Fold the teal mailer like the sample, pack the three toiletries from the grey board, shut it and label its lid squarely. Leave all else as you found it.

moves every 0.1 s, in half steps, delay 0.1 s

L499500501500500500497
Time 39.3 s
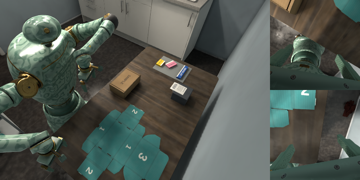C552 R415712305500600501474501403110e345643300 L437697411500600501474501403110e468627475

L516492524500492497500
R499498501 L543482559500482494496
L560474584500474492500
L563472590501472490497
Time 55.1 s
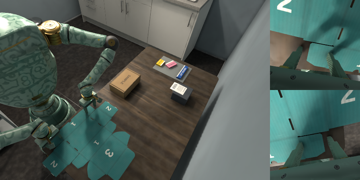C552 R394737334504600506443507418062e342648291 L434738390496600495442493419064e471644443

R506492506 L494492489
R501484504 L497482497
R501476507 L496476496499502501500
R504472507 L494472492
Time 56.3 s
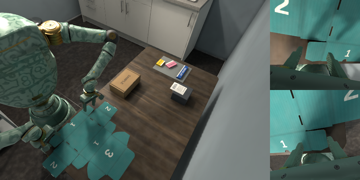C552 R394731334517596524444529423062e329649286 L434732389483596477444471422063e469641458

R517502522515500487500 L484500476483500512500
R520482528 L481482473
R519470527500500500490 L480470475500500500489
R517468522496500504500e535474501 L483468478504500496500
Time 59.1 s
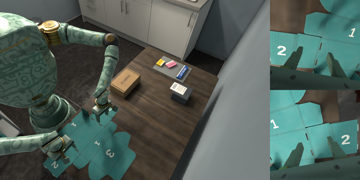C552 R424725314506599511442512419061e354645298 L461726367492599491442488420061e472635435

R532556467 L541556478501500496500
R515542487 L518544490
R504524496496500499500 L506524497500500497500
R500510500 L500508500
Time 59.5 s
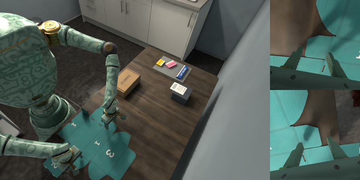C552 R431736306505600508442509419061e362653310 L471737363494600494441492419061e470642427

hold
R499500501500500500500
hold
hold
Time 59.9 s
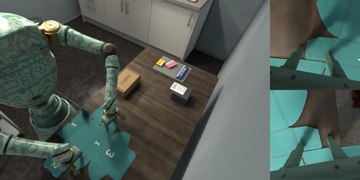C552 R431737306505600507442508419061e362654310 L472738363495600494441492419061e469643426

R500500500
hold
L496500501
hold
L499500501
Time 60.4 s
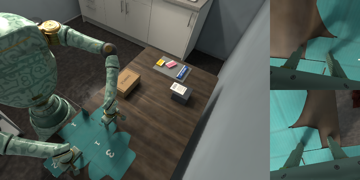C552 R431737306505600507442508419061e362654311 L471738363496600494441492419061e470643426

hold
hold
R513500513 L496500490
R523500522 L491500483
R519496518 L491496486
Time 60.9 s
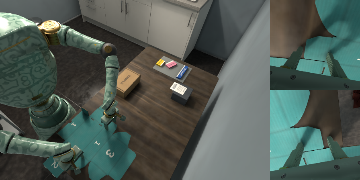C552 R433738308505600507442508419061e363654312 L471738361496600494441493419061e469643426

R507490507 L496492493
R504480504 L496482496
R503472506 L494472494
R504468510 L493468490
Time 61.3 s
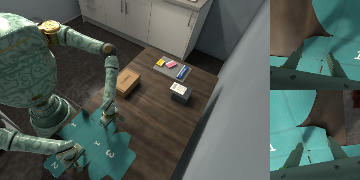C552 R435735309504600506442507419062e365654314 L470736361496600495441493419062e469642425

R507468513 L491468489
R510470515e506478494 L489468486
R509476514503500497500 L491474489497500503500
R493494493517500488500 L503492508485500513500
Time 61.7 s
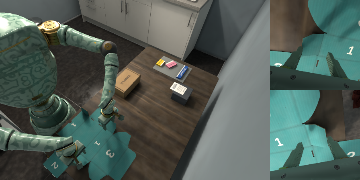C552 R436729311505600506442508419061e365650312 L469730358496600494441493419061e470639425

R476514473531500480500 L520510531471500522500
R479526476536500474500 L519524527464500526500
R491526492536500474500 L510526510464500526500
R506516511528500480500 L496514490471500519500
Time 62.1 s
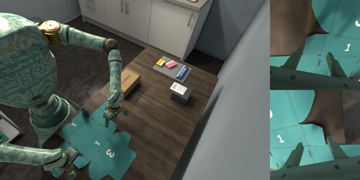C552 R433732307519594527445533423061e357653304 L471733362480595474445467423061e471643437

R516502524515500487500 L484498476482500510500
R519482529 L478480473e503492489
R523468534501500499488 L474468469500500500489
R522468532497500503500 L474468469503500500500
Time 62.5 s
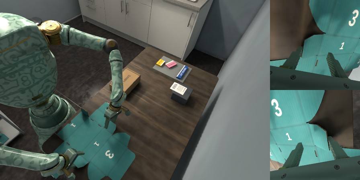C552 R436730311526590535448544427062e354657304 L469731359475590465447457427060e470647441

R516474521494500506483 L481474479506500497483
R516480521494500503500 L481478479504500496500
R519488527496500501488 L480488475503500497488
R520502528501500499500 L478504473499500501500
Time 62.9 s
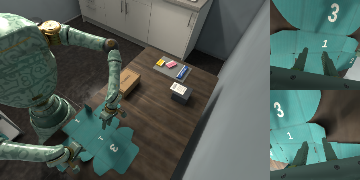C552 R440726316524592532447540425025e358654305 L465726353477592467447460425025e471643436

R520514528506500497500 L478514473496500504500
R519526529 L477526472
R519530529 L480530472
R513532521 L486532480
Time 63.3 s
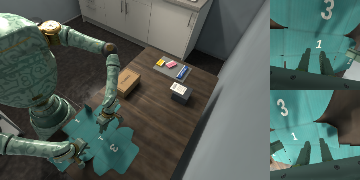C552 R444730322524591535447542427024e362656311 L461730347475591466447458426024e470645430

R509528511499500499500 L491526489
R504516504 L496516496
hold
hold
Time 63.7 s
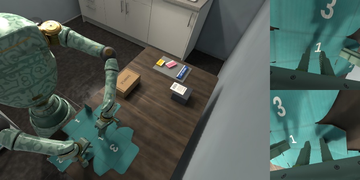C552 R446734324525591534447542426024e365659317 L459735345475591466447458426024e468649426

R497492500499500501503 L501496504501500499503
R486460497489500506500e484464456 L511474514508502497500
R470428493477502509500e472432428 L521454524520504497500
R450432493469504506500 L524462527528504497500
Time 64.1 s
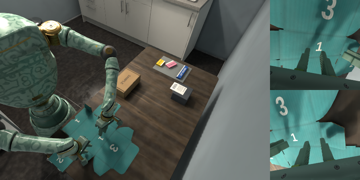C552 R444729324522593529446536424027e364656313 L461732347476592470446462425027e469647427

R438452498463506498500 L523484522535506498500
R428468505460506492500 L526502517538506501500
R422474511459506488500 L526514511541504504500
R418482524460506483500 L526522511542504505500
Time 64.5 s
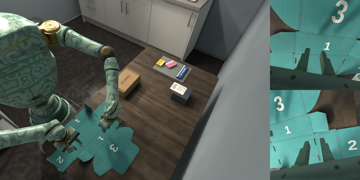C552 R431719324526597501443516419027e356640299 L467729351475597496443482420027e468642419

R416490535462504479500 L524522510541504504500
R418498546466502475500 L517514505528504503500
R421504552469502472500 L506506503513502501500
R430510555471502472500e500570511
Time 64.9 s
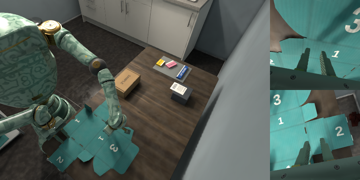C552 R413718332541588475442503418027e352633295 L471733352472594520441500419027e458649401

R437520553476500473500e483616514
R451534542480500478500e465632519
R465546527484500482493e455622523 L499500499500500500493
R476544516491500492500e465582519
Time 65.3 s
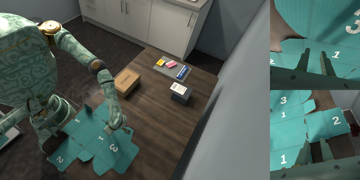C552 R402722340556573460442501419027e349654298 L471733353472594520441500419025e457649400

R492528506
hold
R499500501500498500480 L500498500500500500480
hold
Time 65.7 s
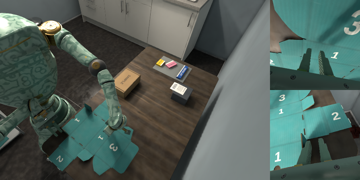C552 R399727342557571459442500419005e345664300 L471733353472594520441500419006e457649400

hold
hold
R504476479513500510520e474476472 L502486513486498495518
R508452460529500519535e458438445 L503472525473498490537
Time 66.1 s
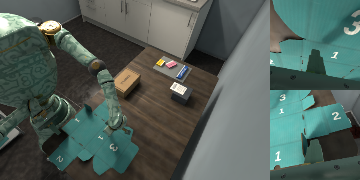C552 R399727342557572460442501418000e344664300 L471733352472594519441500419000e457649399

R522454449536498524500 L509470539466496492500
R540476439538496526519 L515482554462496496523e548468631
R556490429538494526500 L522492563459494496500
R563492427538494526511 L525498569460494498505
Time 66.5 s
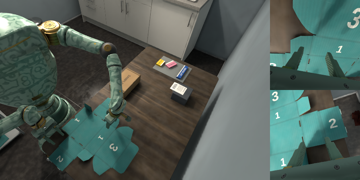C552 R406720329543588482443511419050e337649289 L473728362478597494443482420057e469641423

R563498430537494525500 L519510558463496500500
R564504431538492524500 L510528538469498506500
R563516436538492518500 L504534518479498507500
R563532444537492511500 L501524504
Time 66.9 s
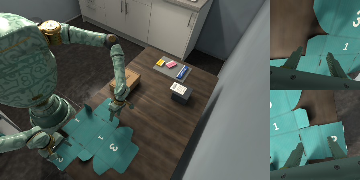C552 R420720315527596510444524421061e340641288 L476732372477592469446462425062e471643447

R552550458531492505500 L491510492
R535560476523494500500 L483502480
R517554488514496497500 L478500473
R503538497 L477500469
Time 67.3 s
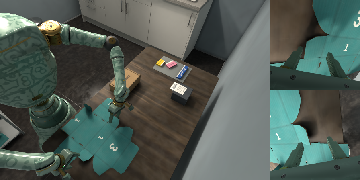C552 R431730307524592532447540425061e350653298 L475735370476591467447460426062e470645447

R497520500500500500500 L477498469
L478498471
R499500501 L481498476
hold
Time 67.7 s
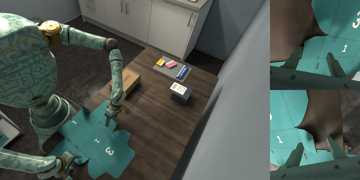C552 R431734306524591533447541426061e352657302 L470735363477592467447460426062e470646442

hold
hold
hold
R514498522500502500500 L499500496500502500500
R526496542500504500500 L498498490500504500500
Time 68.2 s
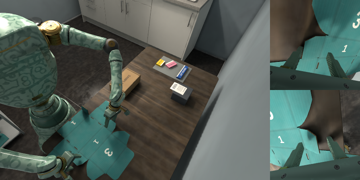C552 R431734307524591533447541426061e352657301 L469735362477591467447460426062e470646441

R523492537501504499500 L498492490500504500500
R510486515503502497500 L496486493
R506484511504500496500 L490480490499500501500
R506484508504500496500 L490480487497500503500
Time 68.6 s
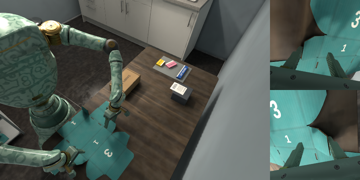C552 R435732313525591533445542427061e354656303 L469733361476592468445460427062e470646440

R506484508 L489484486494500503500
R506486508 L487490485494500503500e500494494
R503490506 L490494490
hold
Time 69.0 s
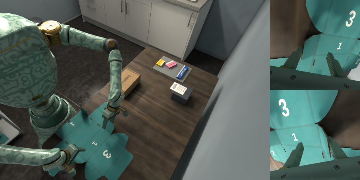C552 R436729314527590535446544428061e354655302 L467730358474590465446457428062e471645439

hold
hold
L494492494501502499500
R499498501500500500497 L487486487503502497496
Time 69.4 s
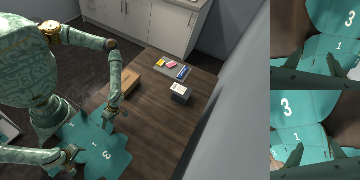C552 R436729315527590535446544428061e354655302 L467730357474590465446457428062e471644439

R496496499499500501500 L483486483503500497500
R494492497497500503494 L486490483503500497494
R493486496497500503500 L489492486
R496484496497500503483 L487496487501500501484
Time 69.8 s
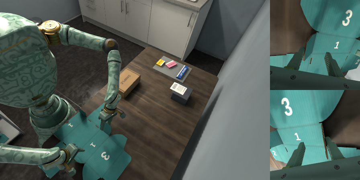C552 R435728314525591534445542428053e354654302 L464727354476591467445459427052e471643435

R506486508496500501500 L486496483503500500500
R516492524496500501488 L481496476501500499487
R522502529501500499500 L477502472497500500500
R522512529506500497500 L477514472494500503500
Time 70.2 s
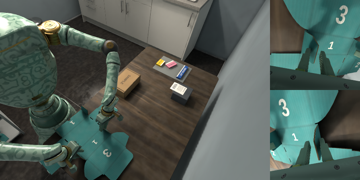C552 R437726316524592531445539427024e355652302 L461727350476592468445460427024e470642431

R522524529 L477526472
R520532528501500499500 L478532473
R516532521 L486532480
R509528511 L490528490
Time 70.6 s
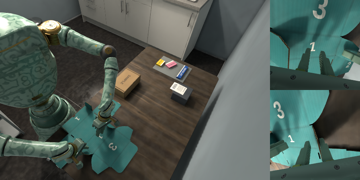C552 R442731322525591534445542428024e360656309 L456733344475591467445458428024e469646426

R501516504 L496514496
hold
hold
R499492499497500500503 L501496504501500501503
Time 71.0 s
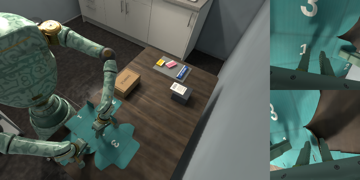C552 R442734323525591534445542428024e361658312 L455736343475591467445458428024e467649423

R487460496489500506500e488462463 L511474514510502498500
R470428493477502509500e481428439 L523456522521502496500
R448428496466504506500 L527462527531504494500
R431446502460506498500 L527482524538506498500
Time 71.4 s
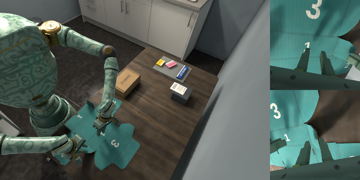C552 R438725322522595522443531424024e359651305 L459730346476594476444467424027e469645423

R421466509456506491500 L528504517541506501500
R420478516457506486500 L528516511542504502500
R418486529459506482500 L527522510544504504500
R417492539462506479500 L523522508540504505500
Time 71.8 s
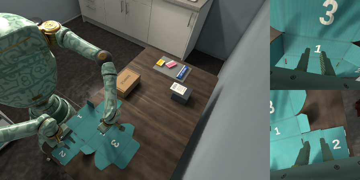C552 R422718325530595491441511420027e352634295 L465731349474596506441489420027e465643411

R420498550466504475500 L510514504523504503500
R424506557470500473500e504552510 L501504501508502500500
R431514559473500473500e493600513
R441524552474500475500e476632519
